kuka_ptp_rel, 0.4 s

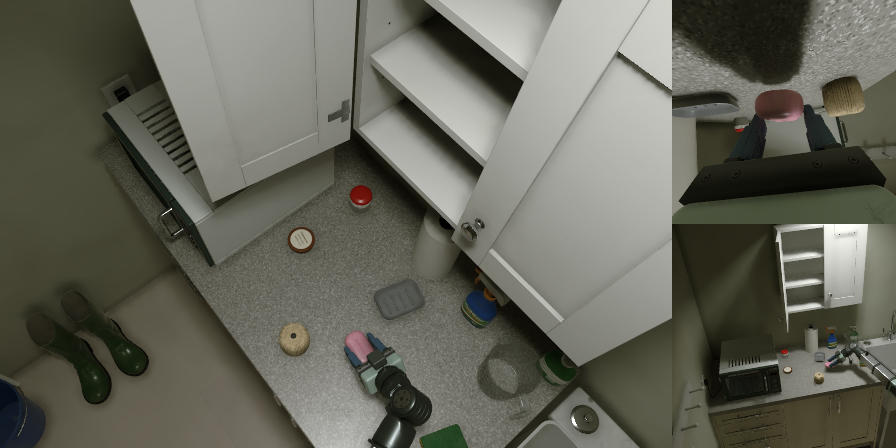R joints 26 99 124 114 49 -74 -67, 847 -209 72, 64 50 -58, -61 79 0, 53. Camera 529 -176 1354, 44 4 -90, 10 -99 1

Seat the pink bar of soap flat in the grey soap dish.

PTP_REL {A1 -2.34, A2 0.78, A3 -8.3, A4 -8.2, A5 -8.89, A6 11.99, A7 14.62}
GRIP(44.0)
